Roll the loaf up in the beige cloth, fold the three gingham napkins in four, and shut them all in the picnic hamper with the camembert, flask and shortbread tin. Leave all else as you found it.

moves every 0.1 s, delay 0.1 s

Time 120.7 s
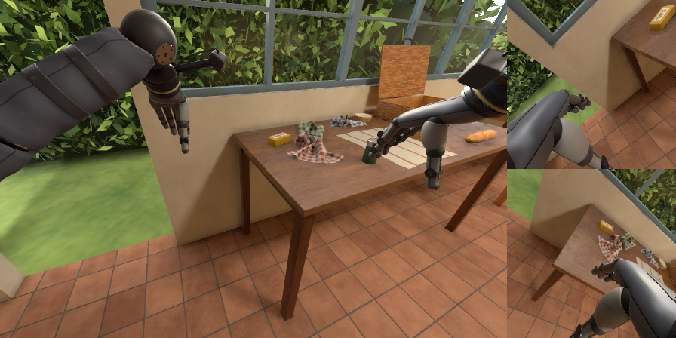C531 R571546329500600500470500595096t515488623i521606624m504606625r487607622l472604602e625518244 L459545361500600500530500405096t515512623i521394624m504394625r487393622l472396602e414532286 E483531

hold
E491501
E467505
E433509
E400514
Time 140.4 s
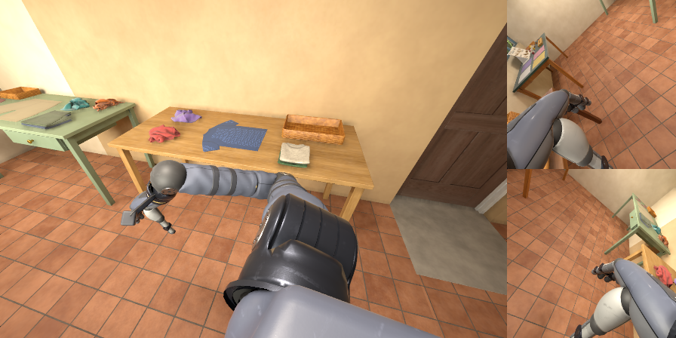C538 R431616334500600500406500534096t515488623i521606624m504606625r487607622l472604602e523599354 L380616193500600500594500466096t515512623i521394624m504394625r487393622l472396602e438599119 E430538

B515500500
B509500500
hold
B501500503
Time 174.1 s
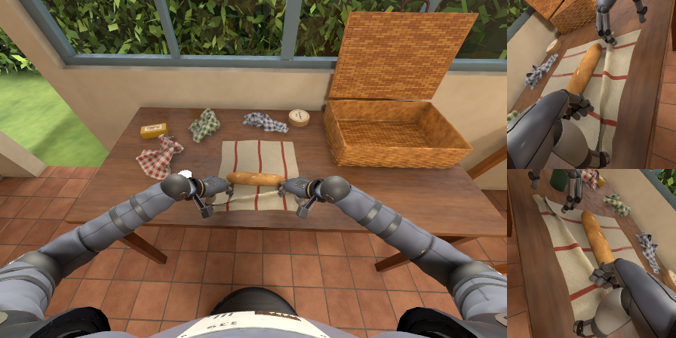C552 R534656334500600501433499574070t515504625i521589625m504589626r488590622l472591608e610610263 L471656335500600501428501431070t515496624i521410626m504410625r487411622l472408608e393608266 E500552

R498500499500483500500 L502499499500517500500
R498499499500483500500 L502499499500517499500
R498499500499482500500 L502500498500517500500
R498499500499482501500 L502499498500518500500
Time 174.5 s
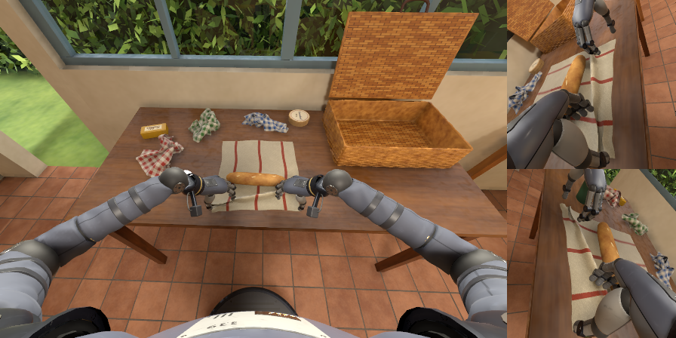C552 R533656334500600501416500554070t515504625i521589625m504589626r488590622l472591608e612605267 L472656334500600501413500451070t515496624i521410626m504410625r487411622l472408608e391604271 E500552

R498500500500483501500 L502499498499518500500
R498500500500483500500 L502499498499517500500
R497499499500483500500 L503500498500517500500
R497499500500483500500 L502500498500518500500e504495511
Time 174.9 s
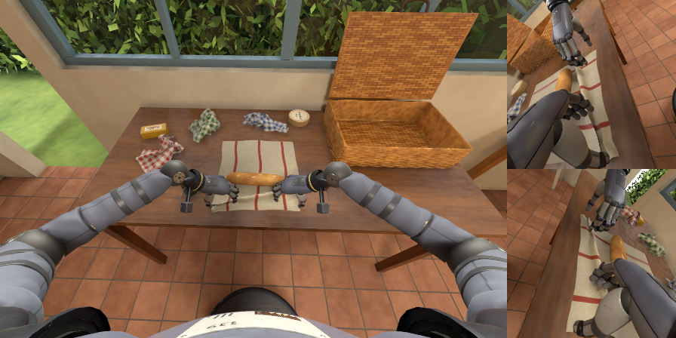C552 R532656334500600500405500530070t515504625i521589625m504589626r488590622l472591608e612603272 L473656333500600500403500476070t515496624i521410626m504410625r487411622l472408608e392601275 E500552

R498500500500483500500 L501499498500517500500
R498500500500484500500 L501499499500515500500
R499500500499489500500 L502500498500511500500
R499499500499494499500 L501500499500506500500
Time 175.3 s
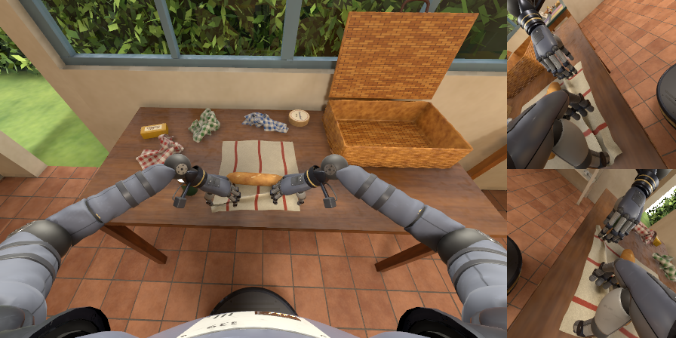C552 R532656334500600500400500507070t515504625i521589625m504589626r488590622l472591608e609602277 L474656332500600500400500500070t515496624i521410626m504410625r487411622l472408608e394600279 E500552

hold
hold
hold
hold
R500500498 L500500498 B501500500
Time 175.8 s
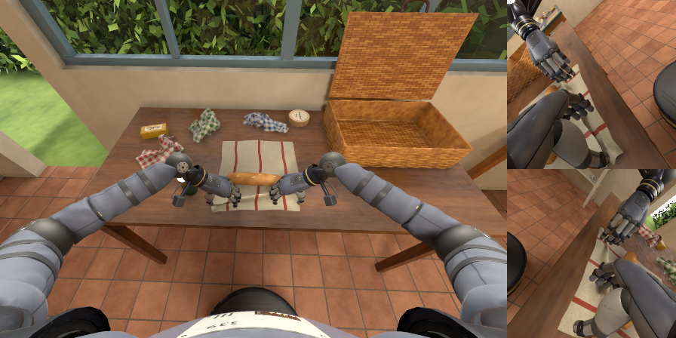C552 R531656334500600500400500504070t515504625i521589625m504589626r488590622l472591608e608602278 L474656332500600500400500503070t515496624i521410626m504410625r487411622l472408608e395600280 E500552

R500500496 L500500496 B503500499
R500500494 L500500494 B506500499
R500501493 L500500493 B508500499
R499501492500499500500 L499500492 B509500498
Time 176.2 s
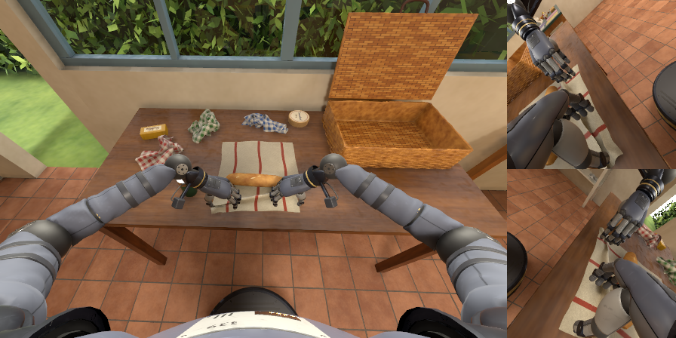C552 R531656333500600500400500504070t515504625i521589625m504589626r488590622l472591608e609602278 L474656331500600501400500503070t515496624i521410626m504410625r487411622l472408608e394600280 E500552

R499500490 L499500489 B510500498
R499500487 L499500487 B512500497
R499500486 L499500486 B513500497
R498500486 L498500485 B514500497
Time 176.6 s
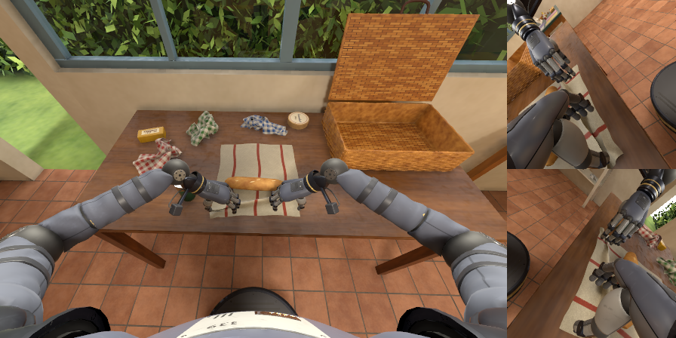C552 R531656328500600500400500503070t515504625i521589625m504589626r488590622l472591608e611602275 L474656326500600501400500503070t515496624i521410626m504410625r487411622l472408608e392600277 E500552

R498500486 L498500484 B516500497
R498500485500499501500 L498500484500499500500 B516500497
R498500485 L498500484 B516500497
R498500484 L497500483 B516500497
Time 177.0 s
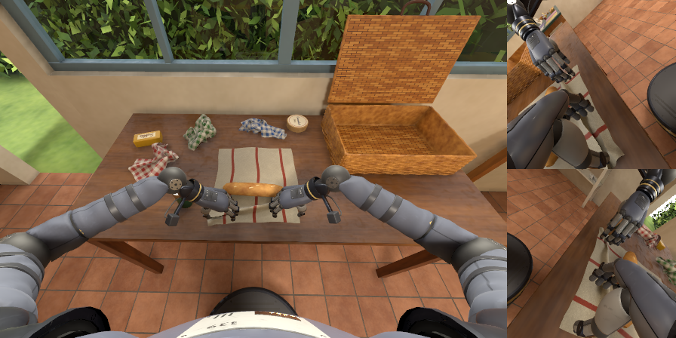C552 R530656321500600500400500502070t515504625i521589625m504589626r488590622l472591608e613602271 L473656318500600501400500502070t515496624i521410626m504410625r487411622l472408608e389599272 E500552

R498500484 L498500483 B516500497
R498500485 L498500484499499500500 B516500497
R498500486500499500500 L499500485 B515500497
R498500487 L498501486 B514500497
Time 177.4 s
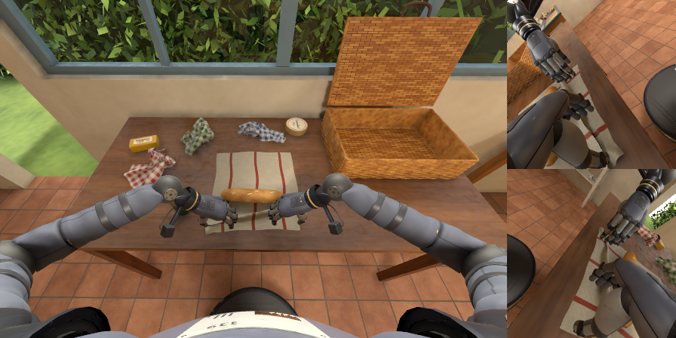C552 R529656314500600500400500502070t515504625i521589625m504589626r488590622l472591608e615602268 L472656312500600500400500501070t515496624i521410626m504410625r487411622l472408608e385598268 E500552

R498500488 L498500486 B512500498
R498500489 L499499487 B511500498
R498500490500499500500 L498500490500499500500 B510500498
R499500492 L499500492 B508500499
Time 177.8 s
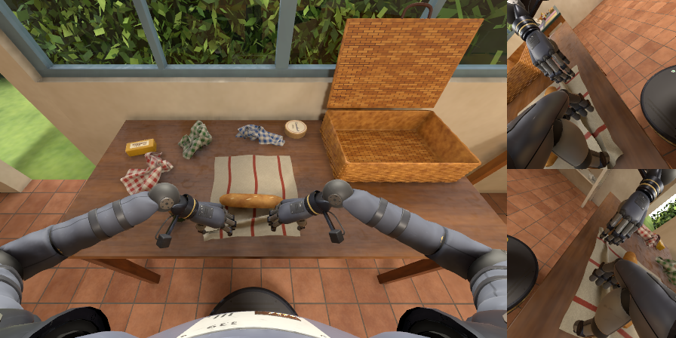C552 R529656310500600500400500501070t515504625i521589625m504589626r488590622l472591608e616602266 L471656306500600500400500501070t515496624i521410626m504410625r487411622l472408608e383597265 E500552

R499500495 L499500494 B506500499
R499499496 L499500495 B504500499
hold
R499500499 L499500499
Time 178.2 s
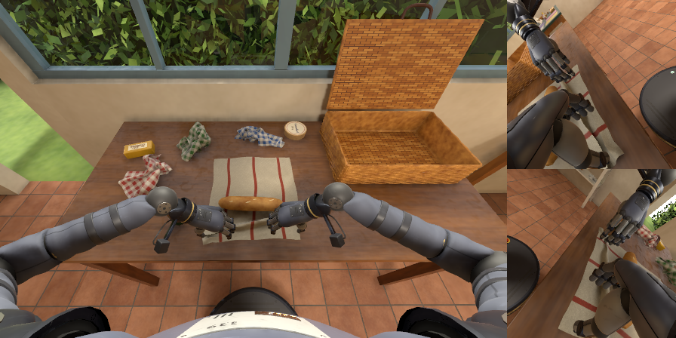C552 R528656307500600500400500500070t515504625i521589625m504589626r488590622l472591608e617602265 L471656304500600500400500500070t515496624i521410626m504410625r487411622l472408608e382597263 E500552

hold
hold
R500503500 L500503500
R500506500 L500506500
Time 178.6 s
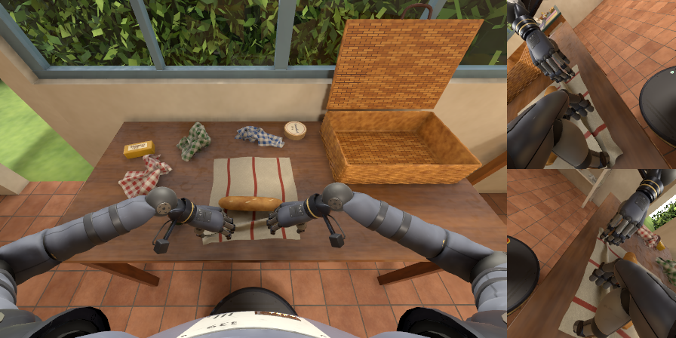C552 R528656307500600500400500500070t515504625i521589625m504589626r488590622l472591608e617602265 L471656304500600500400500500070t515496624i521410626m504410625r487411622l472408608e382597263 E500552

R500509499 L500509500
R499510499 L500510501
R499511499500499499500 L500511500
R500511499 L500510500
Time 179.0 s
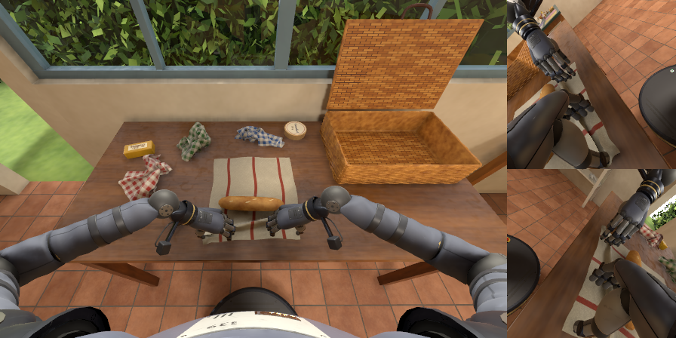C552 R528660307500600500400500500070t515504625i521589625m504589626r488590622l472591608e616603265 L470660304500600500400500500070t515496624i521410626m504410625r487411622l472408608e382598263 E500552

R500508499 L500508500
R500505499 L500505500
R500503497 L500503498
R501503495 L500502497m501500500
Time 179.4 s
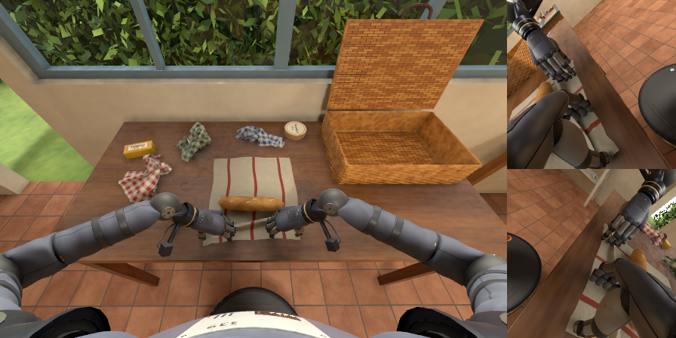C552 R527663307500600500400500499070t515504625i521589625m504589625r488590622l472591608e615604264 L471663304500600500400500500070t515496624i521410626m503411625r487411622l472408608e383599263 E500552

R501502493 L500502497500500501500
R501502492 L500501496
R501502491m501500500 L499501496m500500501
R501502491 L499502496i500501500m500500501
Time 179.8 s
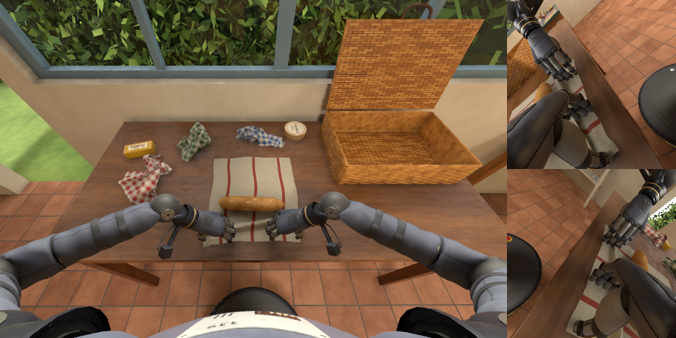C552 R528663305500600501400500500070t515504625i521589625m503589625r488590622l472591608e616604263 L471663303500600500400500500070t515496624i521410626m504411625r487411622l472408608e383599262 E500552

R500502491 L499502496
R500502492m501501501 L499502496
R500502493 L499502496
R501502495
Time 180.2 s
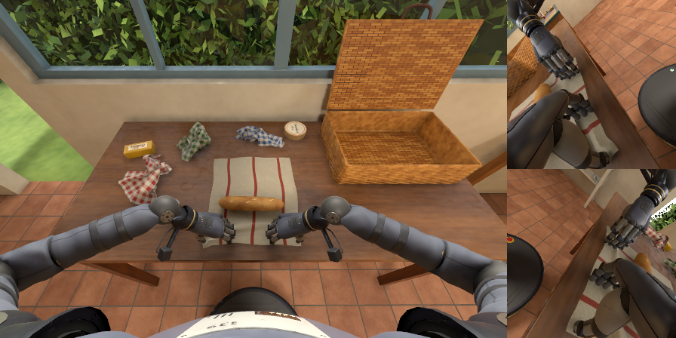C552 R528663301500600501400500500070t515504624i521589625m504589625r488590622l472591608e617604261 L471663302500600500400500500070t515496624i521411625m504411625r487411622l472408608e382599261 E500552

R501502496
hold
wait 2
Ri500498501m500500501r500499500l500498501 L500502499t500499500m501501501l500501501
R499502499t500509500i500490500m500491500r500491500l500488501 L501502499t500490500i500509500m500509500r500508500l500511501
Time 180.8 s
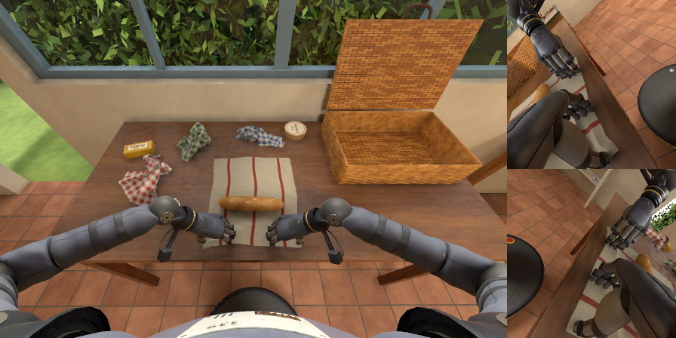C552 R528663300500600501400500500070t515504625i521589625m504590625r488590622l472591608e617603261 L471663301500600500400500500070t515496624i521411625m504411625r487411622l472408608e382599261 E500552

R498502499t500512500i500488500m500488500r500488500l500486501 L502502499t500487500i500512500m500512500r500511500l500513501
R497503500t500511500i500489500m500488500r500488500l500489500 L502502499t500488500i500511500m500512500r500511500l500511500
R497503500t500510500i500488500m500488500r500488500l500492499 L502502499t500490500i500512500m500512500r500512500l500509499
R498503500t500510500m500489500r500495500l500496500 L502502500t500498500i500501500m500505500r500505500l500503500
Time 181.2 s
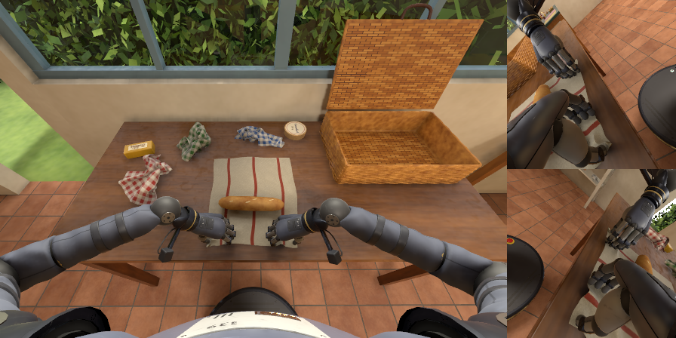C552 R527663300500600500400500499054t515512625i521581625m504582625r488580622l472578610e617604261 L472663301500600500400500500052t515486624i521420626m504418625r487419622l472420610e383599262 E500552

R498503500t500508500i500494500m500495500r500495500l500497500 L502502500t500496499i500503499m500503499r500505499l500503500
R499503500t500504500i501500500m500497500 L502502500t501490498i500506499m500505499r500504499l500503500
R499503500i500497499r500495500l500495500 L503502500t501486498i500508499m500505499
R498503500t501507498i500494499m500496499r500495500l500494500 L503502500i500507499m500505499
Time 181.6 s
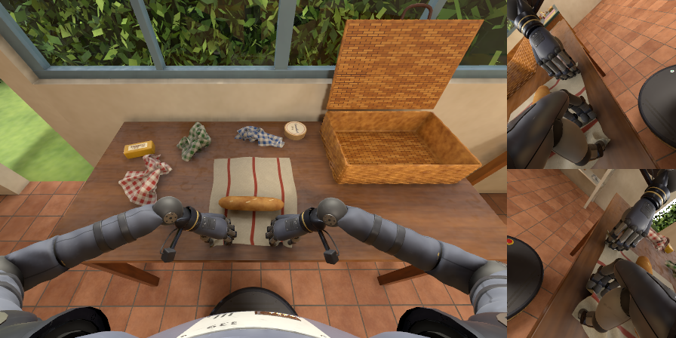C552 R525663300500600500400500499035t515522625i521574626m504571625r488570622l472573609e616605262 L473663301500600500400500500037t515478624i521428625m504424625r487429621l472427609e384600262 E500552

R497503500t501513497i500491499m500496499r500496500 L503502500t500492499i500506499m500505500r500503500l500503500
R497503500t501514497i500491499m500496499 L502501500t500494499i500506499m500505500r500504500l500504500
R498503500t500508498m500497499r500498500l500498500 L502501500m500504500r500505500l500505500
R499502500t500501500m500497500r500497500l500497500 Lt500499500i500503500m500504500r500504500l500504500
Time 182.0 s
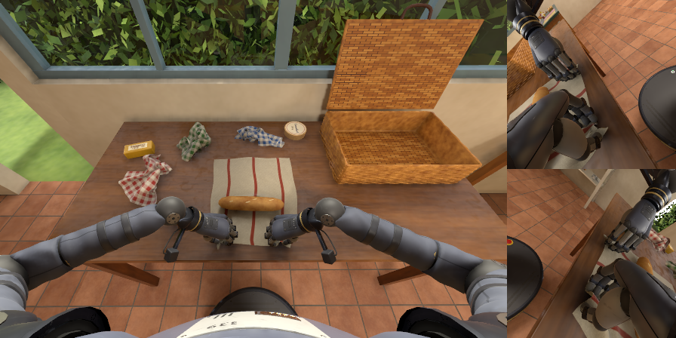C552 R523663300500600500400500499019t516533622i521568625m504567625r488565622l472567609e615606262 L475663301500600500400500500018t516466622i521435624m504430625r487433621l472431609e385601263 E500552

R501502500t500497501r500497500 Lt500503501i500501501r500504500l500503500
Rt500495502i500498500r500497500l500498500 Lt500504501i500499501l500503500
Rl500498500 Lt500504501r500502500
Rt499497501r500498500 Lt499504501r500502500
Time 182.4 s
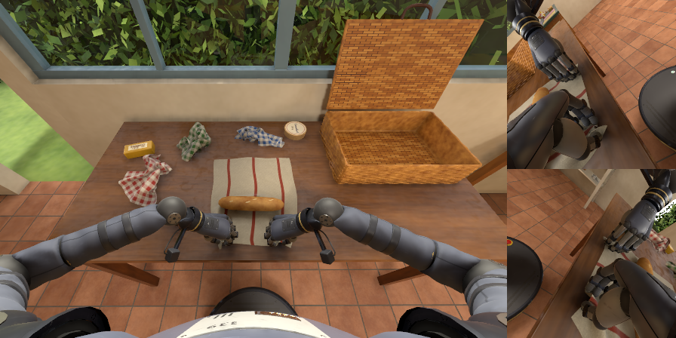C552 R523663300500600500400500499016t516534622i521566625m504564625r488562622l472564609e614606262 L475663301500600500400500500016t516466622i521438624m504432625r487437621l472435609e385601263 E500552

hold
Rt499498500i500499500l501499500 Lt500503501
Rr500499500 Li500498501
Rt500498500 Ll500501500
Rm500500501 Lm500501500
Rt500499501
Lm500502500r500501500
Rt500502500i500498500 Lt500499500i500499500
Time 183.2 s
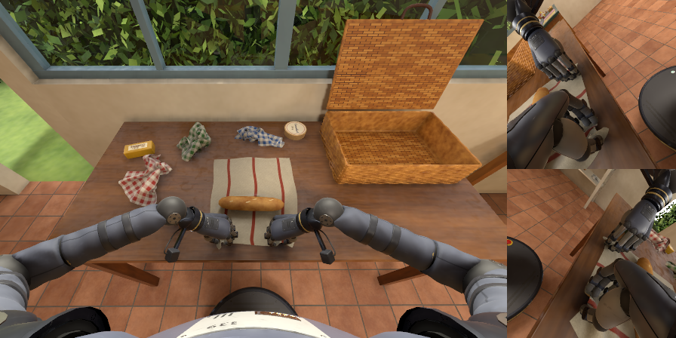C552 R523663300500600500400500499022t515529624i521566625m504564625r488559622l473562609e614606262 L475663301500600500400500500021t515471624i521437625m504432625r487439621l472438609e385601263 E500552

R500503500t501507498i500495499m500498499l500499500 L501502500t500494499i500502500m500503500
R499503500t501512497i500492499m500496499r500499500 L502502500t501489497i500505499m501505499
R499502500t501512497i500492499m500496499 Lt501488496i500506498m501505499r500501500l501501500
R500502500l500499500 L501501501t501491497m500505499r500502500l501502500
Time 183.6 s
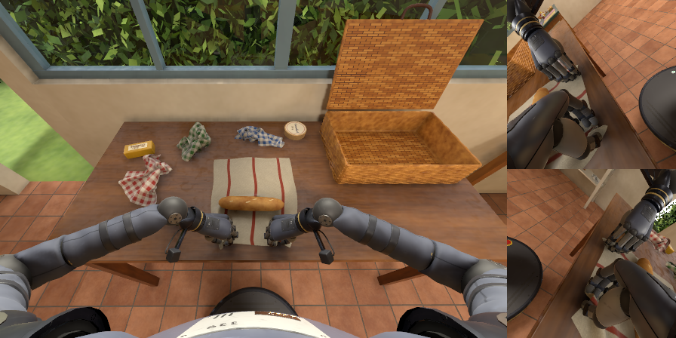C552 R522663300500600500400500499010t516537622i521563625m504561624r488559622l473561609e614606263 L476663301500600500400500500011t516464622i521441624m504435625r487440621l472438609e385602263 E500552

R499502500t500505498i500493498m500497499r500498500l500498500 L502501500t500495499i500503499
R499502500t500503499l500497500 L502501500l500501500
R499502500i500495499m500498500r500498500 L502501500
R499502500 L502501501t500497500i500503500m500503500r500501500l500501500
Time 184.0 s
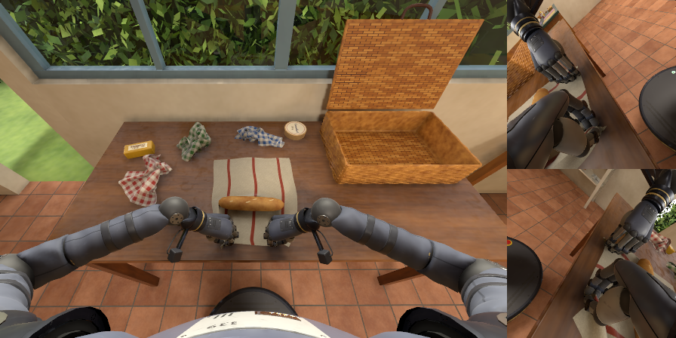C552 R521663300500600500400500499000t516543620i521559624m504558624r488557622l473559609e613607263 L477663301500600500400500500003t516459621i521443623m504438624r487442621l473440609e386602263 E500552

Rt500501500i500496499m500499500r500499500 Lt500497499l500502500
R500501500t500502500i500496499m500498500r500498500l500499500 Lt500496499i500504499r500502500
Rt500503500 L500501500t500495499m500503500r500502500l500502500
Ri500496499m500498500r500498500l500498500 Lr500502500
Rt500504499i500495499m500498499 Li499504499l500502500
Rm500497499r500498500l500498500 Lt500494498i499505499m500503499r500502500
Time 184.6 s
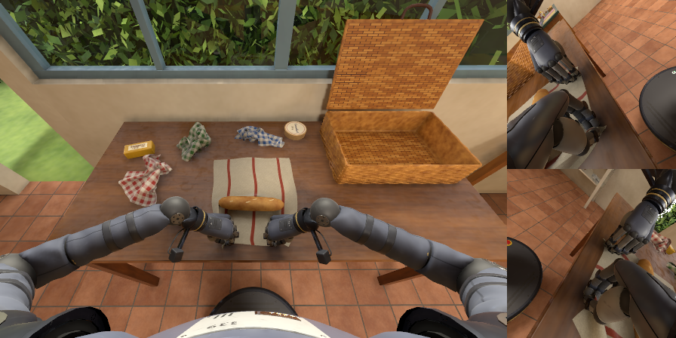C552 R521663300500600500400500499000t516544621i521557624m504556624r488555622l473557609e613607263 L477663301500600500400500500002t516459622i521444624m504440625r487444621l473442609e386603264 E500552

hold
R501502500t500505498 Lm501504499l500501500
Ri499495498m500497499 Li500506498r500501500
Ll500501500
R501501500 L499501501t501493497r500501500
R501500501 L499500501
R501497502 L499497501
R500494502 L500494502t501493498
